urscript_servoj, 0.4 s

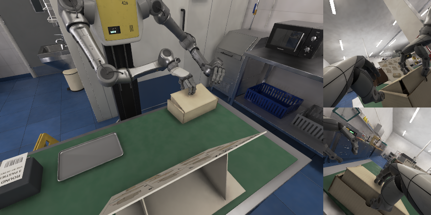R joints 44 -1 -78 90 -14 -83 84, 540 221 969, 32 11 -94, 92 18 33, 48, tips 14 21 134, 25 83 136, 7 86 137, -12 83 131. L joints -4 50 -17 84 -15 41 72, 561 380 989, 50 -65 -57, -57 25 -78, 42, tips 13 -19 135, 25 -78 135, 6 -78 135, -11 -78 132. Torso joints 861. Base. Camera 1109 -247 1420, -70 36 -62, 47 88 -2
servoj([0.7665, -0.0140, -1.3548, 1.5662, -0.2460, -1.4491, 1.4629]) # right
rq_move(138) # right
set_thumb([0.014, 0.021, 0.134]) # right
set_index([0.025, 0.083, 0.136]) # right
set_middle([0.007, 0.086, 0.137]) # right
set_ring([-0.012, 0.083, 0.131]) # right
servoj([-0.0653, 0.8724, -0.2887, 1.4721, -0.2570, 0.7188, 1.2570]) # left
rq_move(151) # left
set_thumb([0.013, -0.019, 0.135]) # left
set_index([0.025, -0.078, 0.135]) # left
set_middle([0.006, -0.078, 0.135]) # left
set_ring([-0.011, -0.078, 0.132]) # left
set_torso([0.861])
set_base([0.000, 0.000, 0.0000])

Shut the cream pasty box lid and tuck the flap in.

servoj([0.7214, -0.0038, -1.4277, 1.5795, -0.3868, -1.4489, 1.5261]) # right
rq_move(147) # right
set_thumb([0.013, 0.020, 0.134]) # right
set_middle([0.007, 0.080, 0.135]) # right
set_ring([-0.012, 0.084, 0.131]) # right
servoj([-0.0248, 1.1334, -0.3982, 1.5191, -0.2918, 0.6162, 1.4853]) # left
rq_move(162) # left
set_thumb([0.014, -0.023, 0.134]) # left
set_index([0.025, -0.077, 0.135]) # left
set_ring([-0.011, -0.079, 0.132]) # left
set_base([0.000, 0.000, 0.0002])
